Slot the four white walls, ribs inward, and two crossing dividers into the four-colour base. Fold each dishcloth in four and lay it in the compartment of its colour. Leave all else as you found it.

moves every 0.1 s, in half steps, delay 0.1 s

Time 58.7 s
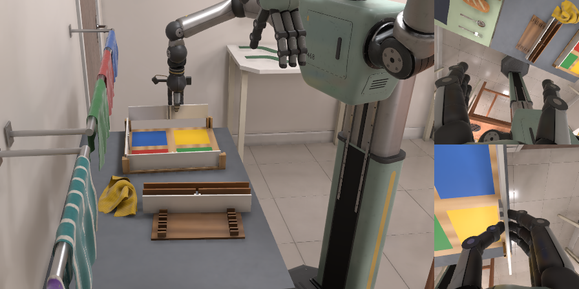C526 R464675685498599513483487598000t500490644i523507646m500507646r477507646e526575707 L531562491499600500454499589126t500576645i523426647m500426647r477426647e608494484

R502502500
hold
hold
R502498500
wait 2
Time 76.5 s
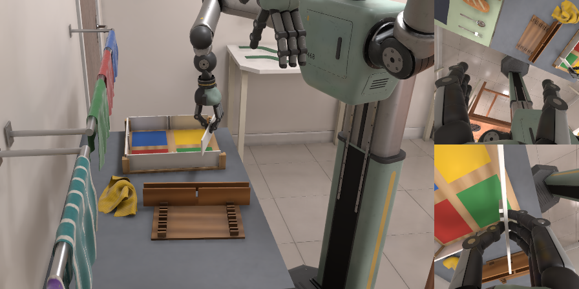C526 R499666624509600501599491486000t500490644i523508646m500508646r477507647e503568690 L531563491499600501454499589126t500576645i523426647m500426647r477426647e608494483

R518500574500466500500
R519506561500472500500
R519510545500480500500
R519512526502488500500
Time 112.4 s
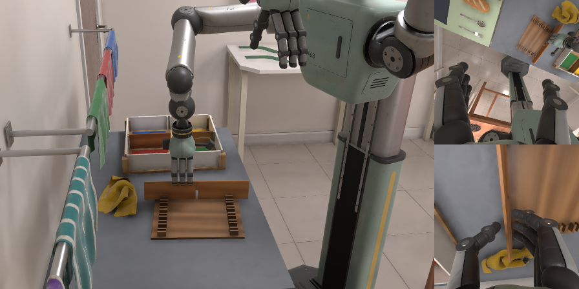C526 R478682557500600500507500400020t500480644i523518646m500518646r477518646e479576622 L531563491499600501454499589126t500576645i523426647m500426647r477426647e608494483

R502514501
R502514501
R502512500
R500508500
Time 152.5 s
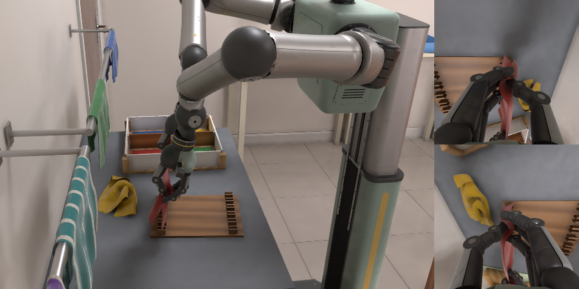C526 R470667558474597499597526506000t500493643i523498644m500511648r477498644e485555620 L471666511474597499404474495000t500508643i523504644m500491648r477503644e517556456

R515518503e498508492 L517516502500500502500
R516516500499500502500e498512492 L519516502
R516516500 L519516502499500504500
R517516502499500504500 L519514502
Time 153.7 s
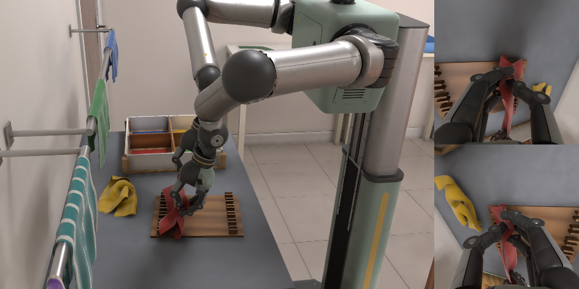C526 R480679559468595498595532505000t500493643i523498644m500511648r477498644e484563613 L482678511468595499405468495000t500508643i523504644m500491648r477503644e517567453

R519514502499500504500 L519512504499500504500
R521516503499500504500 L521514503501500504500
R521514503499500504500 L521514501501500504500
R521514501501500504500 L521514501499500504500
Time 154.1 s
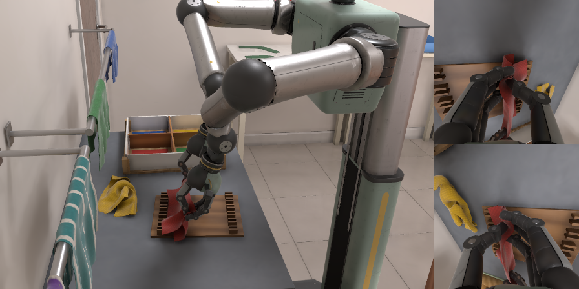C526 R484682559465594498594535505000t500493643i523498644m500511648r477498644e484567611 L486681511465594498406465495000t500508643i523504644m500491648r477503644e518571452

R521514501501500506500 L521514501499500506500
R519514504499500506500 L521512503499500506500e506528492
R521514503499500504500 L521512503499500504500e508532490
R523514503499500504500 L521512503499500504500e510534491
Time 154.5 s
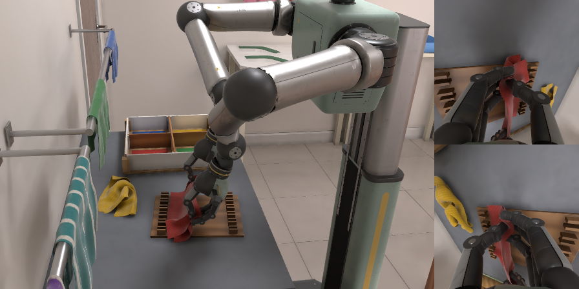C526 R488685559462592498592538505000t500493643i523498644m500511648r477498644e484570607 L489685511462592498408462495000t500508643i523504644m500491648r477503644e518575451

R521512501499500506500 L521512503499500506500e507526494
R521512501 L521512503501500506500
R521514503501502504500 L521514501501500504500
R521514503501500506500 L521514501499500504500e510528491
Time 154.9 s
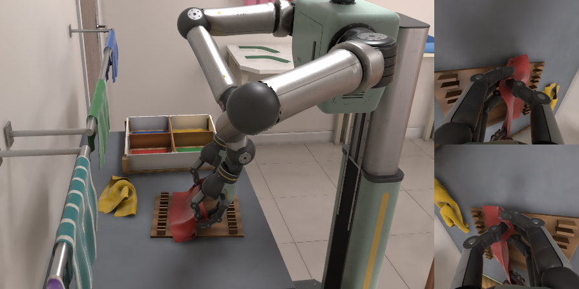C526 R493689559459591497591541505000t500493643i523498644m500511648r477498644e485574602 L494688512458591498409458495000t500508643i523504644m500491648r477503644e520581450

R521514503499500506500 L523512503499500506500e516534488
R521512503 L523512503e516530488
R519510502499500504500 L517510502501500504500e513520493
R515510501 L515508503499500504500e507516494
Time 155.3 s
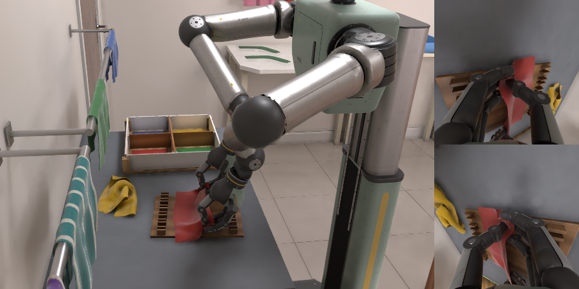C526 R497692559455589497589545504000t500493643i523498644m500511648r477498644e487579597 L498691512455589498411455495000t500508643i523504644m500491648r477503644e523587448

R511506502501500504500 L511506504e501510498
R509504502 L507504503500500502500
hold
L504498501
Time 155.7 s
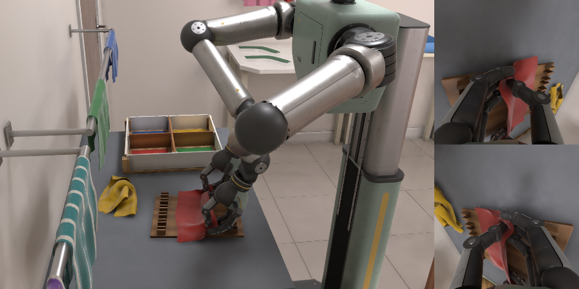C526 R499694559453588498588547505000t500493643i523498644m500511648r477498644e488581594 L500693512453588498412453495000t500508643i523504644m500491648r477503644e524589447

hold
hold
R503498503
R505498503t500503498i500505501m500493497r500505501 L503496503t500496497i500494501m500507496r500495501
R505496503t500492501i500516503m500503498r500516503 L505496503t500507501i500483503m500496499r500483503
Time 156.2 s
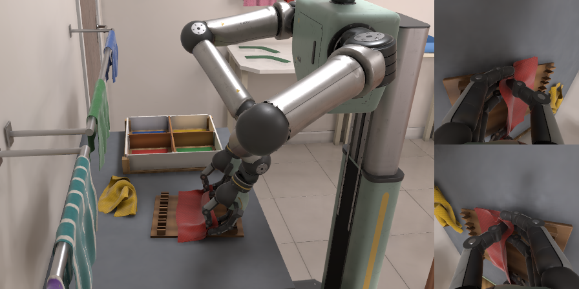C526 R499694559453588498588547505000t500493643i523498644m500511648r477498644e488582594 L501693512453588498412453495000t500508643i523504644m500491648r477503644e524589447

R506496501t500484502i500519502m500510499r500523503 L505496503t500515502i500482502m500488499r500478503
R504496501t500483502i500519502m500512499r500519502 L506496501t500516502i500480502m500486499r500480502
R505498503 Lm500490500
R505496503t500494501m500504500 L505498503t500506501m500494500
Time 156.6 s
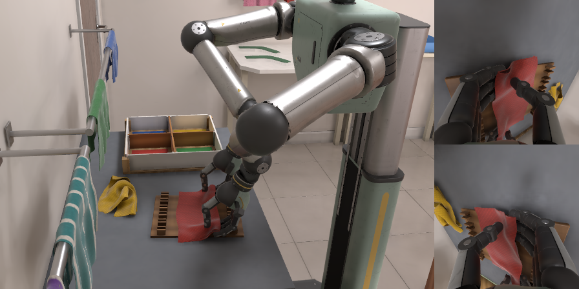C526 R500693559453588498588547505018t500482644i523515646m500518647r477517646e488582593 L501692512453588498412453495017t500518644i523486646m500483647r477484646e524589447

Rm500502500 L505498503t500502500m500496500
R504498501 L507496503m500496500
R506496501 Lr500499500
R507496503 L505496503
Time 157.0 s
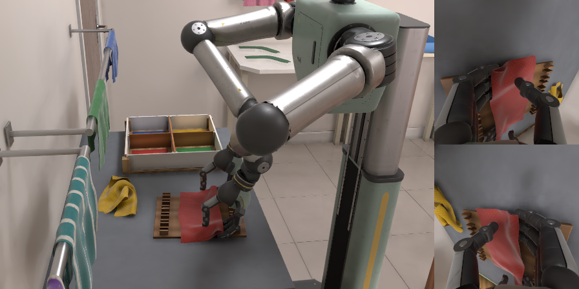C526 R500693560453588498588547505028t500476645i523522647m500522646r477522647e488581593 L502692512453588498412453495027t500524645i523479647m500478646r477479647e524589447

R507496503 L505496503
R507492503 L507490503
R509484502500500498500 L507484503500500498500m500499501
R509478502 L509476502m500500501
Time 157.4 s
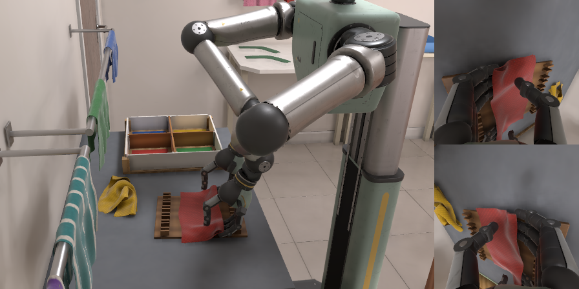C526 R501692560453588498588547505028t500476645i523522647m500522646r477522647e488581592 L503691512453588498412453495029t500524645i523478647m500477646r477478647e524589447

R511472502500500498500e497472497 L511470504500500498500m500502500
R515464501499502496500e503456487 L513464501499500496500
R515462501499506494500t500499500i500502500m500501500r500502500e503446487 L512458497499500496500t500502500i500498500m500500499r500498500
R509472496497512495500t500495500i500505500m500505500r500505500e499464494 L504458491499498496500t500505500i500494500m500495500r500495500
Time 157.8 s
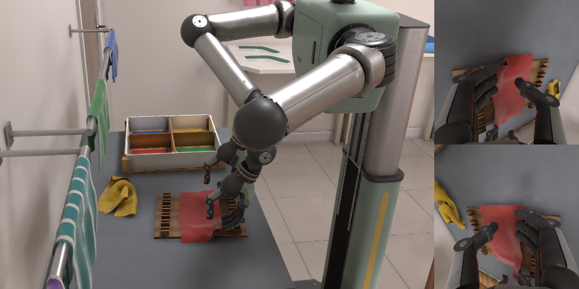C526 R504686560455589497589545504029t500476645i523522647m500522646r477522647e488575591 L505685512455589498411455495028t500524645i523478647m500477647r477478647e523586447

R502482491497518495500t500492500i500508500m500508500r500509500e498482500 L497464486t500508500i500492500m500492500r500492500
R497490488496524493500t500492500i500507500 L495472487500498498500
R492494485494528493500m500505500 L493474487500498498500
R492496485492530494500 L490474486500498498500
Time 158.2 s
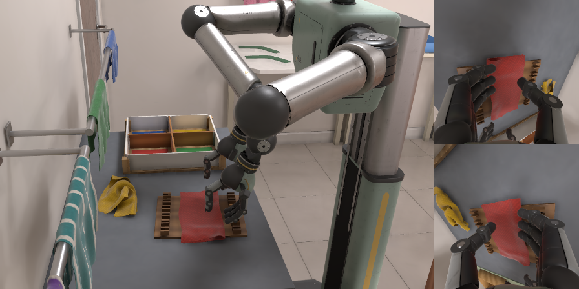C526 R504682558459591501591541491041t500470645i523529647m500529646r477529647e488569590 L505677509457590498410457494041t500530645i523472647m500471647r477471647e524580445

R493496487492530494500e499488502 L490472482500498498500
R495494487494528491500e503476493 L490472482500498498500
R494494485494528491500e501482498 L490472482500498498500
R494494483492528494500 L490470482500498498500
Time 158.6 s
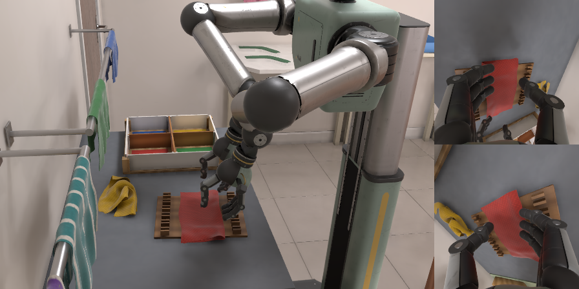C526 R502681554465593505588535469046t500467645i523531647m500531646r477531647e488567590 L502672505458591497409458493044t500532645i523470647m500470647r477470647e527574441

R492494485492528494500 L488468482500498498500
R493496487492530494500 L488472482
R493496487494528493500 L490472482500498498500
R493496487494528493500 L491472481
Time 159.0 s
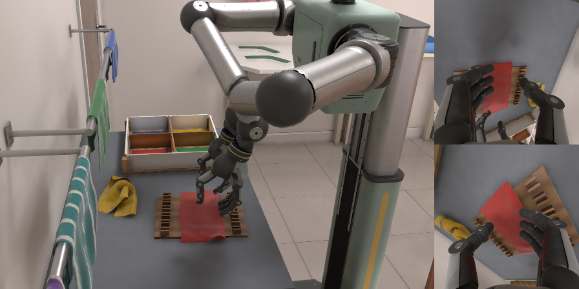C526 R501680551471595507581528448046t500467645i523531647m500531646r477531647e488567592 L500666500460591496409460492044t500532645i523470647m500470647r477470647e532570436

R493494487492528494500 L490472482500498498500
R493494487492528492500 L488472482
R492494485492530492500 L488470482500498498500
R493496487494528493500 L490470484
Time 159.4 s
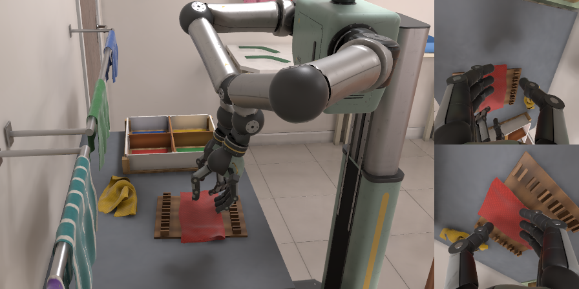C526 R499679547478597508569521431046t500467645i523531647m500531646r477531647e487568595 L497660496461592496408461491044t500532645i523470647m500470647r477470647e537566433

R493496487494528493500 L490470484500498498500
R493494487492528494500 L490472482500496498500
R492494485492530494500e497502507 L487472480e520478489
R492496485494528493500 L490472482500498498500e520482489
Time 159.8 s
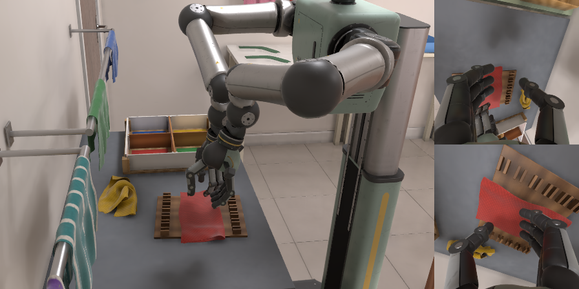C526 R497679544486599507553514416046t500467645i523531647m500531646r477531647e486570597 L495653491463593495408463489044t500532645i523470647m500470647r477470647e542562430

R493496487494528493500 L490470482e520486489
R495494487492530494500 L490470482500498498500
R492494485492530494500 L488470482500498498500
R493496487492528494500 L490472482500498498500
